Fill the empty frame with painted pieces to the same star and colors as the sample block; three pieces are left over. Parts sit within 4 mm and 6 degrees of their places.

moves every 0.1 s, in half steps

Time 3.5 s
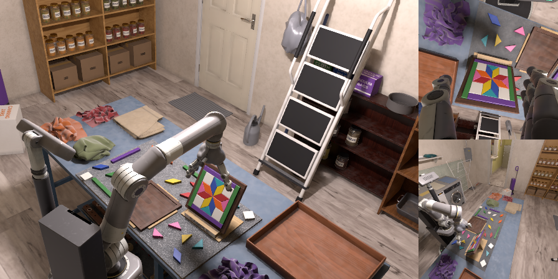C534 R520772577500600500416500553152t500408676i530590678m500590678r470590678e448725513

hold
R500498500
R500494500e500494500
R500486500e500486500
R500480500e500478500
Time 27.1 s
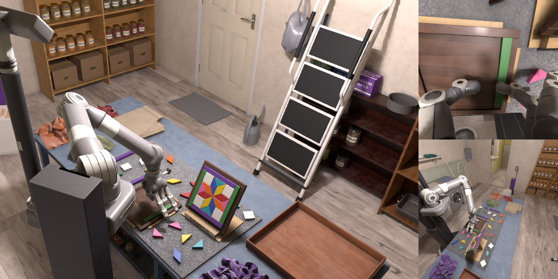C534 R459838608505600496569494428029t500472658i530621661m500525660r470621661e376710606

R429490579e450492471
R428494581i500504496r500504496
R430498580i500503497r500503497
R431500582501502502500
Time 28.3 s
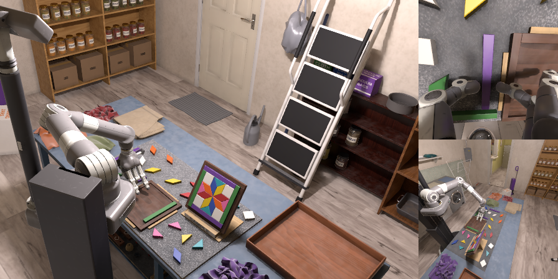C534 R421844652505600495567493426030t500472658i530616665m500526660r470616665e360719597

Ri500505496r500505496
Ri500506495r500506495
R500502500i500509492m500499500r500509492
R500510500t500502500i500505495m500497499r500505495
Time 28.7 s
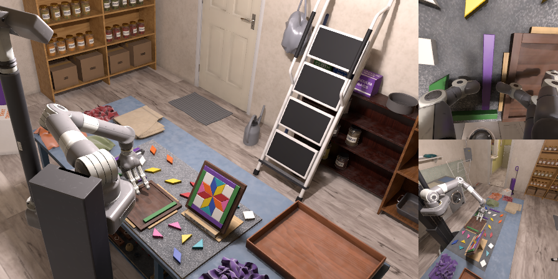C534 R421844652504600495567494426030t500472658i530619662m500525660r470619662e360719597

R500518500i500506495m500498500r500506495
R502520499i500504497m500498499r500504497
R502518499i500505495m500500501r500505495e499516498
R502512499i500502498m500498499r500502498e500512500
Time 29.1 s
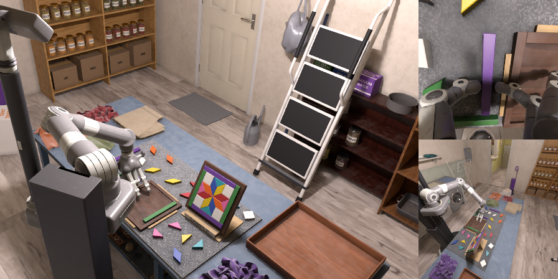C534 R421848652505600495567493426027t500474658i530623659m500523660r470623659e361722597

R500506500i500498502r500498502e500508500
Rt500501500i500502499m500501500r500502499
R500500500m500501501
hold
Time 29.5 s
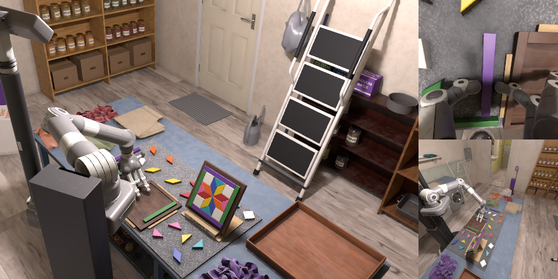C534 R421849652504600495567494426026t500474658i530623658m500523660r470623658e361723597

R500500500i500502498r500502498
Rt500504500i500502498m500496500r500502498
Rt500505500m500495500
Ri500502498m500495500r500502498
Rt500504500m500495500
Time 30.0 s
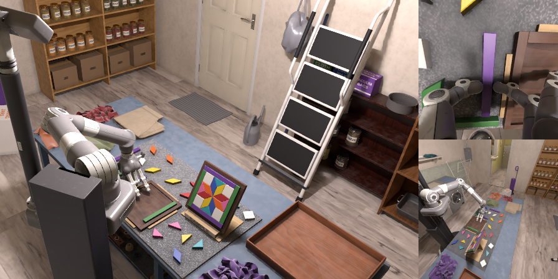C534 R421849652504600495567494426018t500478658i530623659m500519660r470623659e361723597

Rt500503500m500495500
Rt500503500m500495500
Rt500499499m500499499
Rt500501498i500500499m500496497r500500499
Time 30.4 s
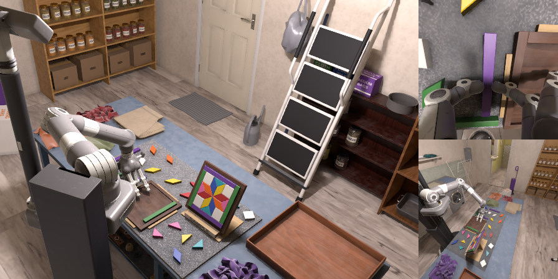C534 R421849652504600495567494426014t500479658i530622659m500516661r470622659e361723597

Ri500497503r500497503
R500498500t500503499i500495504m500495498r500495504
R500496500i500496503r500496503
R500490500m500496499
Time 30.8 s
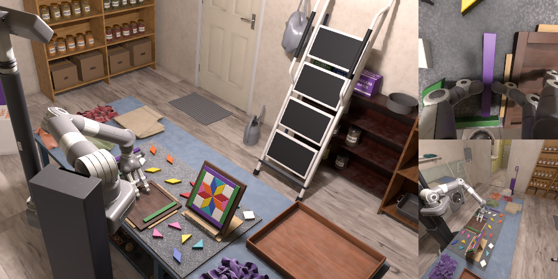C534 R421848652504600495567494426014t500479658i530616664m500516660r470616664e361723597

R500480500i500495503m500496498r500495503
R500464500i500495503r500495503
R501452497500498500500i500495504r500495504
R503460483500488500500i500494504r500494504
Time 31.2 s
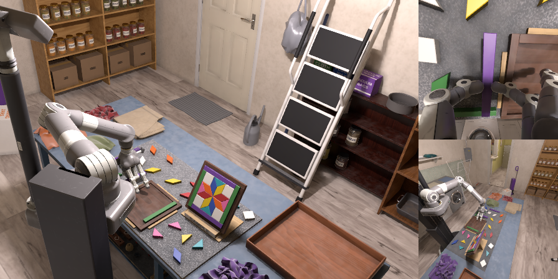C534 R421840651505600496568494427014t500479658i530611668m500516660r470611668e360717597

R505476469498474501500i500496502r500496502
R510486451498456501500i500501499r500501499e490466489
R513490436500444500500i500499500r500499500e489458486
R514492427500440500500e491456486
